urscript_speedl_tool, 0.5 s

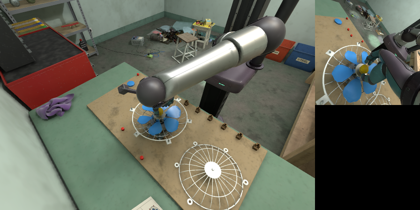R -7 459 375, 0 100 0, 28 0 96, 38, tips 15 20 124, 24 74 125, 7 74 125, -10 41 66, -21 39 59. Base. Camera 626, -2 76 65, 100 3 0

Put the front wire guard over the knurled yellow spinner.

speedl(in_tool([0.003, 0.002, -0.019, 0.00, 0.00, 0.00]), a=5)
rq_move(154)
set_thumb([0.000, 0.000, 0.000])
set_index([0.000, 0.000, 0.000])
set_middle([0.000, 0.000, 0.000])
set_ring([0.000, 0.000, 0.000])
set_little([0.000, 0.000, 0.000])
set_base([0.000, 0.000, 0.000])
